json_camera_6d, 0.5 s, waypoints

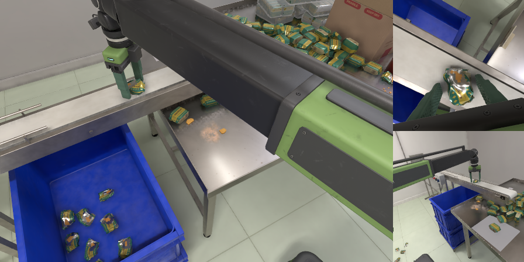R -189 -135 743, 1 62 78, 32 -74 59, 70. Camera 1327, -1 -63 -78
{"arm": {"position": [-0.189, -0.135, 0.743], "rotation": [-0.947, -0.246, 0.206, 0.321, -0.741, 0.589], "gripper": 0.070}}

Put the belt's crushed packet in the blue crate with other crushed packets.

{"arm": {"position": [-0.189, -0.136, 0.741], "rotation": [-0.947, -0.247, 0.204, 0.320, -0.742, 0.589], "gripper": 0.067}}
